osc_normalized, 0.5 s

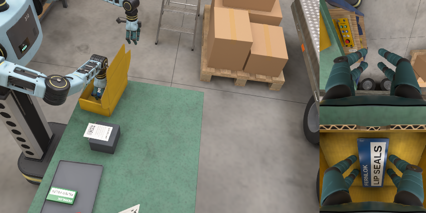R 398 62 20, 0 0 -100, 13 99 0, 69, tips 19 -42 131, 19 43 131, -19 43 131, -19 -42 131. L 491 385 142, 5 -5 -100, 7 100 -5, 23, tips 19 20 131, 19 -19 131, -19 -19 131, -19 20 131. Base. Camera 789 -852 1135, -6 62 -78, 99 16 6

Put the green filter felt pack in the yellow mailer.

[0.001, 0.001, 0.252, 0.000, 0.000, 0.000, -0.27, 0.000, 0.000, 0.000, 0.000, -0.007, 0.000, 0.000, -0.006, 0.000, 0.000, 0.000, 0.000, 0.000, 0.000, 0.000, 0.000, 0.000, 0.000, 0.59, 0.000, 0.000, 0.000, 0.000, 0.000, 0.000, 0.000, 0.000, 0.000, 0.000, 0.000, 0.000, 0.000, 0.000, 0.000]
